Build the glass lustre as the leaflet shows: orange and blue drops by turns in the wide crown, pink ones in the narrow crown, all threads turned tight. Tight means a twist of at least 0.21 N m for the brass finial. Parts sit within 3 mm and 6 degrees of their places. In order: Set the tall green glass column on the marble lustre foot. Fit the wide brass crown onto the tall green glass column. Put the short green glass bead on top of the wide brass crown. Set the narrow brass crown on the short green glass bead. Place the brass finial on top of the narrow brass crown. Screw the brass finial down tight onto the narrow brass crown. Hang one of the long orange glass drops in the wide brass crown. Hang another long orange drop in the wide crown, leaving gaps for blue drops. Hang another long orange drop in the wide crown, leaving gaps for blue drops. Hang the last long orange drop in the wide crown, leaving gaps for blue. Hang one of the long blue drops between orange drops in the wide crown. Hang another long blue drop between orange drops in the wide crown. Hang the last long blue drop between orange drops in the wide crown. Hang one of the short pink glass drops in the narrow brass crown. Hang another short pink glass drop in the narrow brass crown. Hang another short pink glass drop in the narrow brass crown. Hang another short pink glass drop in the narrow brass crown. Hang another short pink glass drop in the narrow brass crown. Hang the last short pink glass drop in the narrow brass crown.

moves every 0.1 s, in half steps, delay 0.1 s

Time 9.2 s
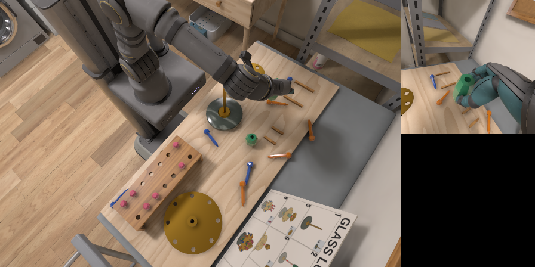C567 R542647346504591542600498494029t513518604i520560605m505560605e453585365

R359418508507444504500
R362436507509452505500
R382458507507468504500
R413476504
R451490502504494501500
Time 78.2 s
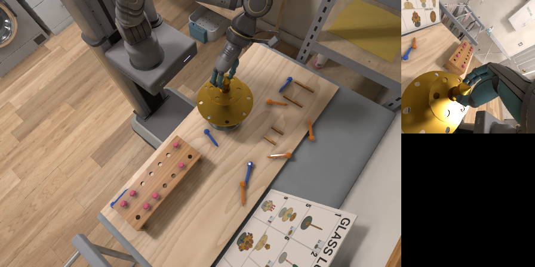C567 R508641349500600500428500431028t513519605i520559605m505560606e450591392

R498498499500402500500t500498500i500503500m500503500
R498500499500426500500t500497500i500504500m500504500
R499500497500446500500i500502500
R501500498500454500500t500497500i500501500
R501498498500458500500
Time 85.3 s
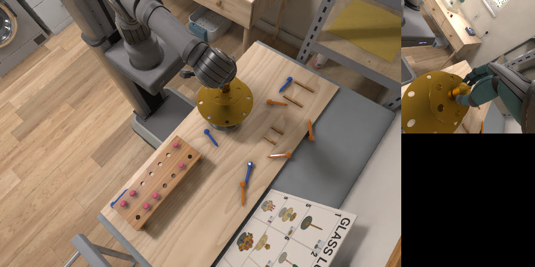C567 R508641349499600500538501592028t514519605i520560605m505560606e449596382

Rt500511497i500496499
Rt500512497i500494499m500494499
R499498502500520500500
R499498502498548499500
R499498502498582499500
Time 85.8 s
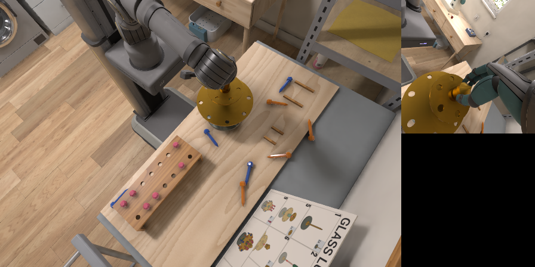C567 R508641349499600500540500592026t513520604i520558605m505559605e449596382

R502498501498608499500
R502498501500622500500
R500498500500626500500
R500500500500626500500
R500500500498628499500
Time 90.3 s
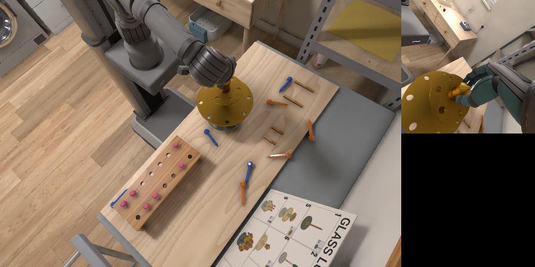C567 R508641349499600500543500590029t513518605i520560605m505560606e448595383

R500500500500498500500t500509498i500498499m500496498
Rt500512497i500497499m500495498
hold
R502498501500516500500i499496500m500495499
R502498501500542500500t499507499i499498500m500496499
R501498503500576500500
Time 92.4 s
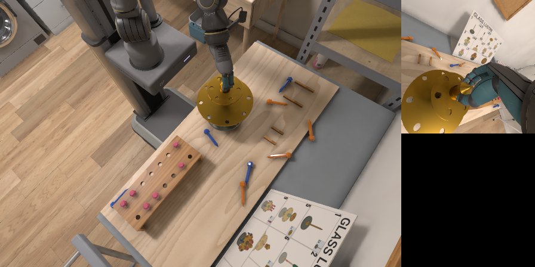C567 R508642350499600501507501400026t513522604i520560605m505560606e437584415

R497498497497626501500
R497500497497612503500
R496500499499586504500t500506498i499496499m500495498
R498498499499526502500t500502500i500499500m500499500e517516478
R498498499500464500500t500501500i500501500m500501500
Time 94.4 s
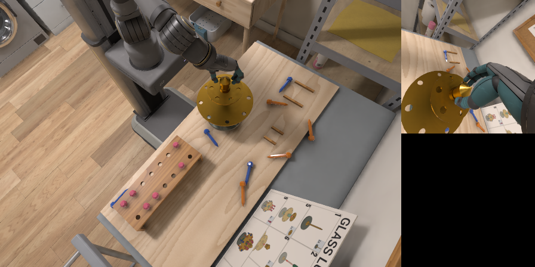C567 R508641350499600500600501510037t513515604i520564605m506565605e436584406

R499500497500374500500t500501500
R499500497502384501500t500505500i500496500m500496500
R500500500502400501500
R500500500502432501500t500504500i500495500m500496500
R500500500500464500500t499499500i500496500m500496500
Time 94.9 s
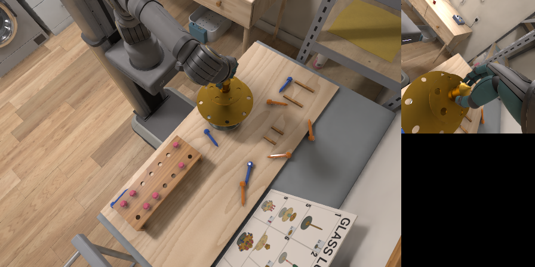C567 R508642350499600500551500586032t513518604i520562605m506562605e446594384

Rt499499500i500496500m500496500
Rt500503499i499500500m499500500
Rt501509499i499499500m500499500
R498500499500502500500t501512498i499498499m500498499
R500498500500522500500i500497499m500497499
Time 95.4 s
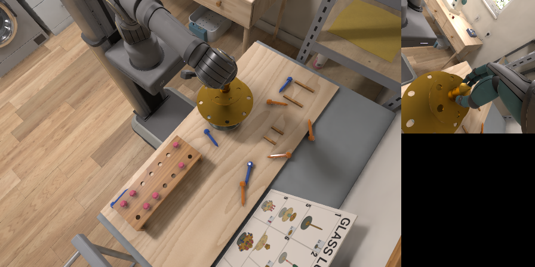C567 R508642350500600500537500593028t513518604i520559605m505559605e449597382

R500498500500550500500t501511498i500495499m500495499
R500498500500584500500
R500498500500606500500
R500500500500622500500
R500500500500626500500
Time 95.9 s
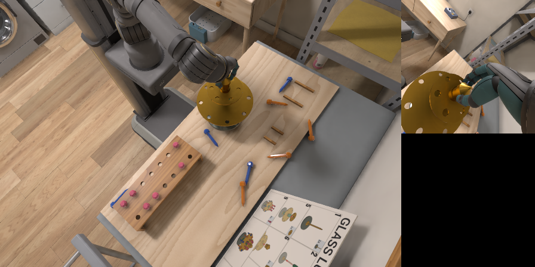C567 R508642349499600500573501569026t513520604i520558605m505559605e443590390

R500500500498628499500
R500500500497628501500
R498500499497626501500
R498500499498622499500
R501500498498620499500e493500563
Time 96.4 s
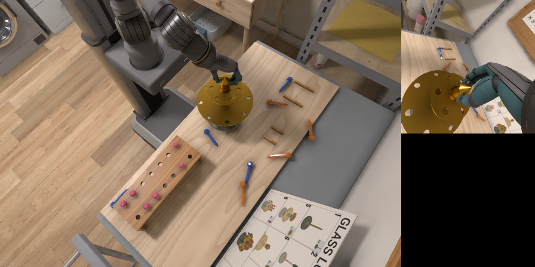C567 R508642350499600500597501476026t512520604i520558605m505559605e434583413

R501500498498618499500
R501500498499618502500t502509498i499494499m499493498
R500502500499618502500
R501502498499622502500
R499500497497626501500
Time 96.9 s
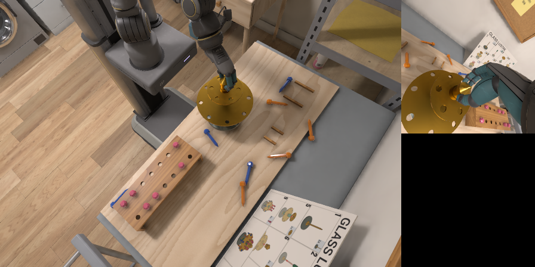C567 R508642350499600501540502408026t513521604i520559605m505560605e435584421

R499498497497628501500
R499498496496628501500
R499498497497624501500
R499500497497610501500
R498500499499574502500t500506499i499496499m500497499e553538445
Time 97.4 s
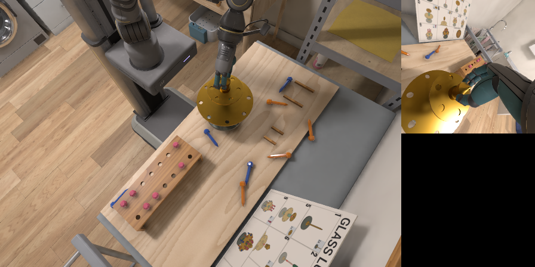C567 R508642350500600500447501415026t514520605i520559605m505559605e444588395

R498500499499512502500t500501500i500499500m500499500
R498498499500450500500t500499500i500501500m500501500
R498498499500406500500t500499500i500502500m500502500
R498498499500384500500t500499500i500503500m500503500
R497500501502374501500t500498500i500503500m500503500
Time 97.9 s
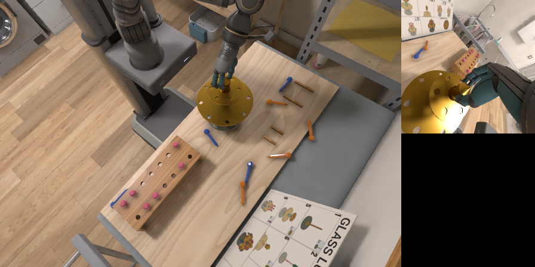C567 R508642349500600500445500417029t514518605i520560605m505560605e445589394

R499502502502372501500t499496500i500504500m500504500
R500502500502374501500
R501496496499378497500m501502500
R502492494499380496500
R500494494499382496500
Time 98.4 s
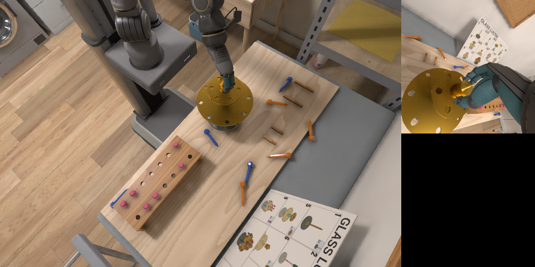C567 R508642350498600501537502407037t514515605i520565605m505565605e436584422

R500498494501382498500
R501500496501380498500t499500500
R503500499501376498500
R503500499501372498500
R501500498501370498500
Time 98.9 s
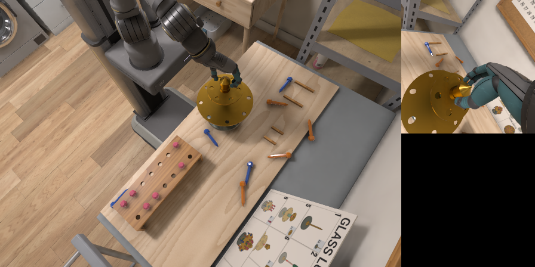C567 R508642350499600500596501474038t513514605i520565605m505565605e434583414

R501500498501370498500
R501500498500372500500
R501500498502374501500t500503500i500497500m500497500
R498500499502386501500t500506500i500495500m500495500
R498500499502404501500i500495500m500495500
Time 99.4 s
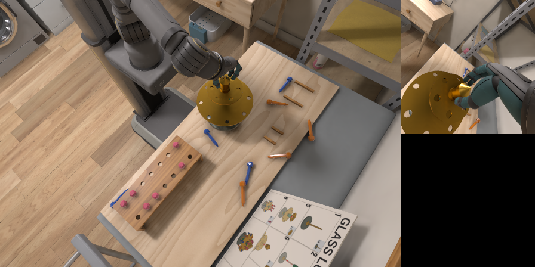C567 R508642350499600499574501567037t513515605i520564605m505564605e442590391

R498500499500440500500t500505500i500494500m500495500
R500500500500472500500t500503499i500499499m500499499
Rt500507498i499498499m500498499
Rt500511497i499496499m500496498
hold
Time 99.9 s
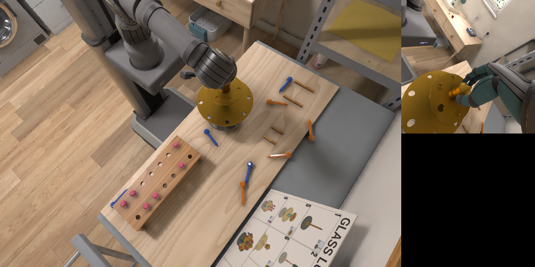C567 R508642349500600500538500593027t513520604i520559605m505560605e448596382

R500498500500502500500t500513497i499494499m500494498
R500498500500524500500t501522493i499490497m499489496
R500498500500554500500t502530488i498486496m499485495
R500498500500588500500t503530488i498486496
R502498501500608500500t503530488i498485496
R502498501500608500500
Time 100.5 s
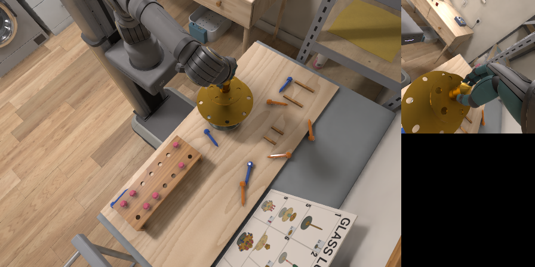C567 R508642349499600500562501579024t513521604i520558605m505558605e444592387

R500498500498596499500
R501498498498582499500
R501498498498574499500
R501498498500570500500
R501498498500570500500
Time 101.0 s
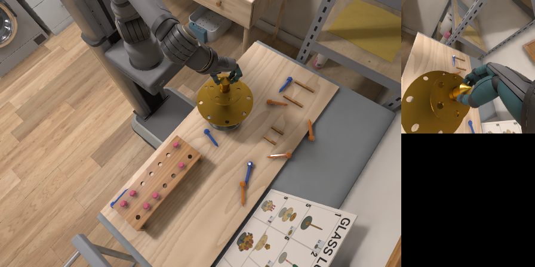C567 R508642350500600500599501517024t513521604i520557605m505558605e437585404

R501500498500570500500
R501498498500570500500
R499498497500570500500
R499498496499572502500
R499500496499572502500t506530488m500484494
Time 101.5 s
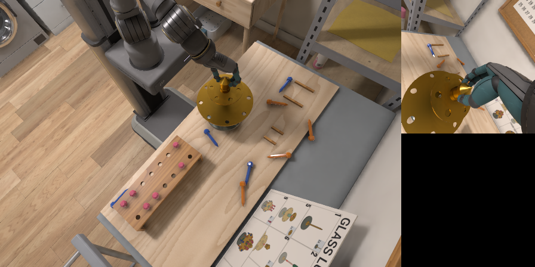C567 R508642350500600500593500464024t511521604i520557605m505559605e433583416

R499498496500570500500
R497498495500556500500
R497498495500542500500
R497498495500530500500t510530487m499484493e509502511
R495498494500526500500
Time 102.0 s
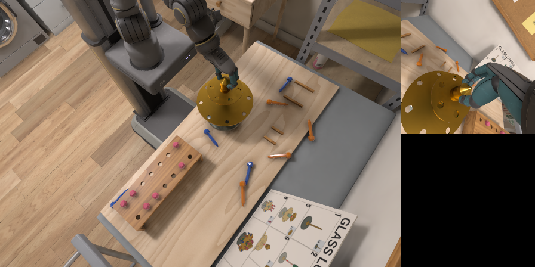C567 R508642350500600500567500426024t507521604i521556605m506559605e433583421

R499500497500498500500
Rt512531487
hold
Rt513531487
hold
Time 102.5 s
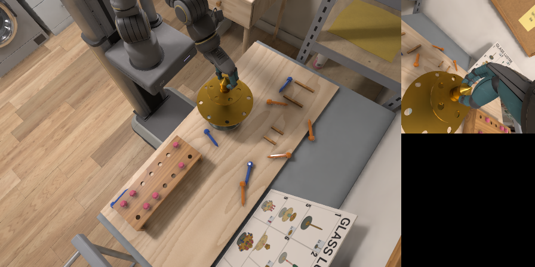C567 R508642350500600499565499424024t508521604i521556605m507559605e433584422

hold
R499500497502506501500
R499498497502514501500
R499498497502518501500t513531487i497486495m498483493
R499498497500516500500
R501500498500494500500t514532487
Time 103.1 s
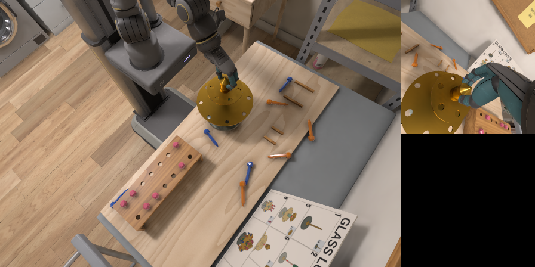C567 R508642350500600500560500420024t509521604i521556605m507559605e434584422

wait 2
Rt514532486
hold
Rt509519495i498492498m498491497
Rt501502500i500499500m500499500
Rt500499500i500501500m500501500
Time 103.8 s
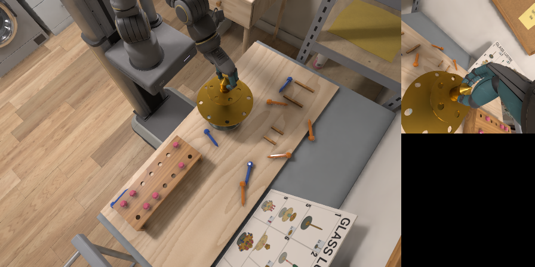C567 R508642350500600500563500422025t510520604i521556605m506559605e434584421

Rt500499500i500502500m501502500
R498498499t501499500i500502500m500502500
Rt501498500i500503500m500502500
R499484497t501492500i500507500m500507500
R501458498t502494500i499507500m499506500
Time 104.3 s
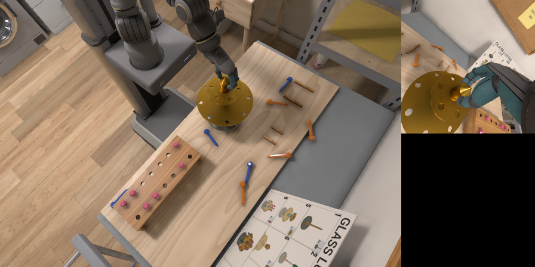C567 R508642350500600500563500422031t510517604i521560605m506562605e433584422

R501432498i499504500m499503500
R500422500t501500500m499499500
R500432500
R499460497m500499500
R499484497t501500500
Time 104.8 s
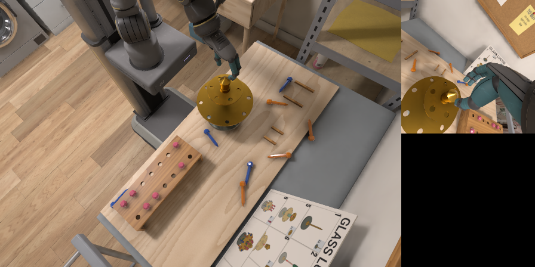C567 R508628350500600500563500422040t512513605i520565605m505566605e433584422

hold
R501500498
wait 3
Rt500498501i499503501m500497499
Rt500492501i498511501m499486491
Rt500484500i496517500m499474475
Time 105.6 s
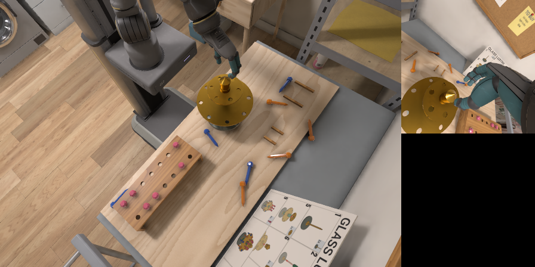C567 R508627350500600500563500422042t513511605i520568606m505564605e433584422

Rt500481498i495518498m500477467
Rt500485497i495513497m501486469
Rt500491498
Rm500499492
Rm500500497
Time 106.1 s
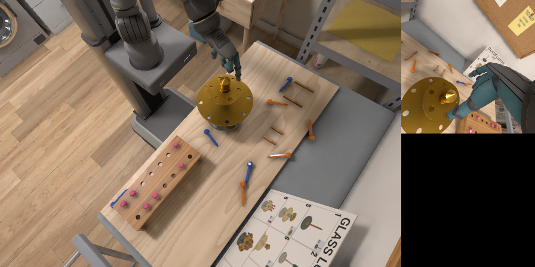C567 R508627350500600500563500422060t513490603i513589604m505536565e433584422

Rm500500498
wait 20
R494510486t500511502i499489502
R486524471501496498500t500516502i499483502
R477546447500484494500t500515501i500484501
R471564426499470491500t500511500i500488500
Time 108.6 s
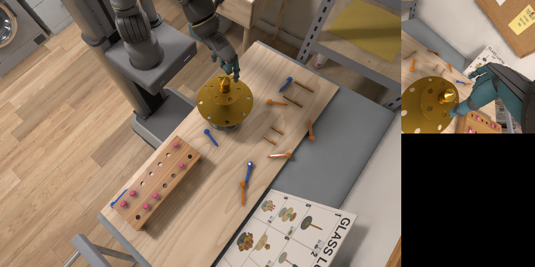C567 R507629348500600500563500422047t513498605i512579605m505536562e433584422

R474582402496448492500t500509500i500489500
R484594384489432495500t500512500i500488500
R501600375482426497500t500511500i500489500
R515600371475428500500t500510500i500494500
R529598375469436505500t500501499i500495499
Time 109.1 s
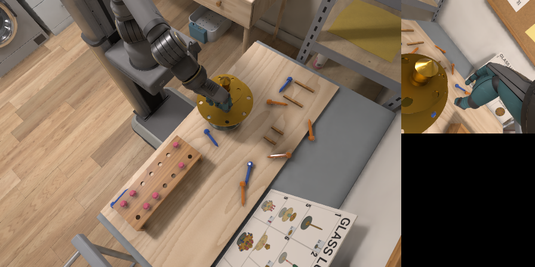C567 R503646327505600497588494453020t513516605i513560606m505536562e436585403

R539598376463442510500t501512497i502485496m500500498
R544598378457454512500t500501500i500499500m500501500
R548598381454466513500t500510498i501493498m500500499
R553596384458482512500t499498501i499507502m500500501
R552590393469494513500m500500501
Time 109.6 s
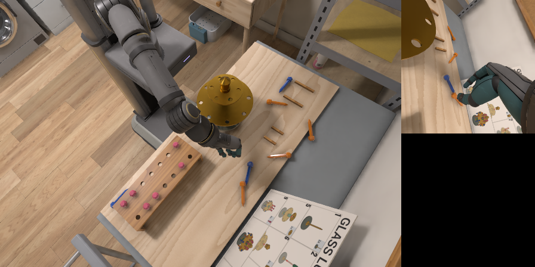C567 R511669298504596472600494494007t513524604i513551604m505537561e443602373

R546574414481502509500
R534554439488504505500
R521528467
hold
hold
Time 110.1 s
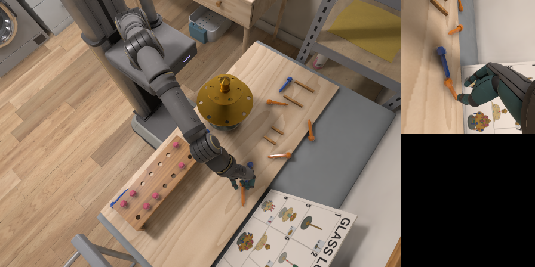C567 R520685280498591459600500496011t512522605i513556606m505537562e454621362

R500498500
hold
R500502500
R502514501
R502530501
R502540501
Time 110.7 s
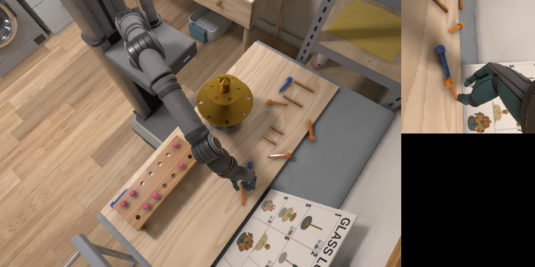C567 R520686279498591458600500496012t512522605i513556606m505537562e454622362

R502540501
R501532503
R502524501
R500512500
hold
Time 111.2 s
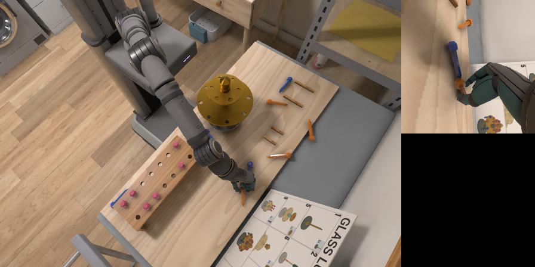C567 R521694280498591458600500496012t512522605i513556606m505537562e455626360

hold
Rt500504500i500496500
Rt500506500i500494500
R500500500i500494500
Rt501505500i501493500
Rt500505500i501493500
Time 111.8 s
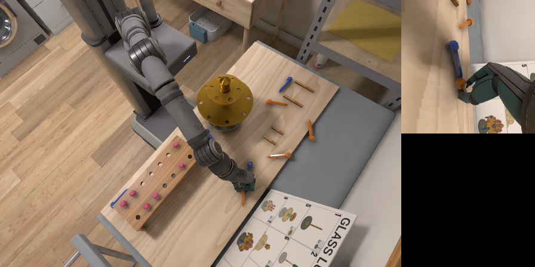C567 R521694279498591458600500496004t512527605i513551606m505537562e455626360

Rt500505500i501493499
Rt500502499i501495498
Rt501506498i501492497m500500499
Rt501508497i501491497m500500497
Rt501506498i501495498
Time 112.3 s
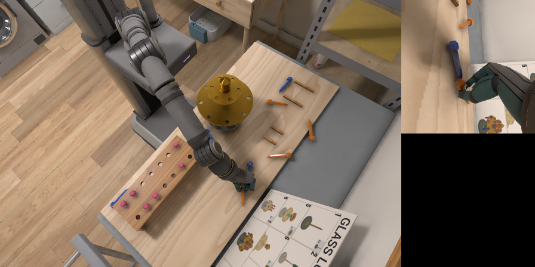C567 R521694280498591458600500496001t513529605i513548606m505537562e455626360

Rm500500497
Rm500500497
hold
hold
R500484500
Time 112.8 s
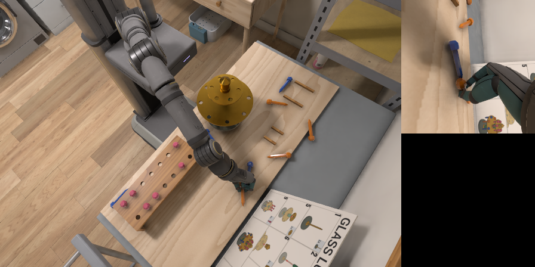C567 R521694279498591458600500496001t513529604i513548606m505537557e455626360

R499468504
R500460519499498502500
R501468542501492503500
R495478576501474503500
R482484603501454503500
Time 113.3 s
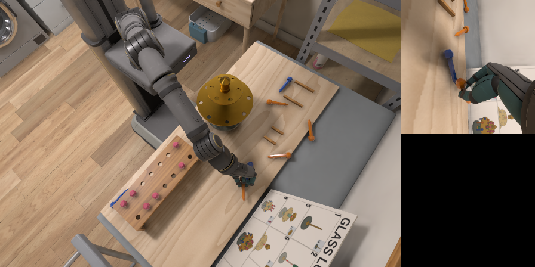C567 R521688284499591458600501499001t513529604i514548606m505537557e454621362

R469496614500444500500i501494498m500500499
R463508606499444497500t500507498i501493498m500500498
R469522574499460497500t500508497i501492497
R480528544t501509497i501491497m500500498
R492532518t501510497i501490497m500500498
